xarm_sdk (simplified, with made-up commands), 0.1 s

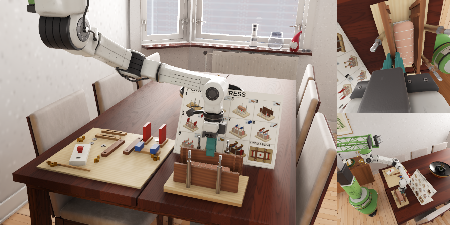R 721 -265 127, 0 0 -100, -96 -28 0, 11. Base. Camera -343 -820 694, 77 54 -33, 58 -82 2
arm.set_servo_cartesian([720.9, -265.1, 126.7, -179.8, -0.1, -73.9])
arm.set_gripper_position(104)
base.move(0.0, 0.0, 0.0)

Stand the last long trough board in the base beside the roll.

arm.set_servo_cartesian([721.9, -265.7, 117.3, -179.8, -0.1, -73.9])
arm.set_gripper_position(4)
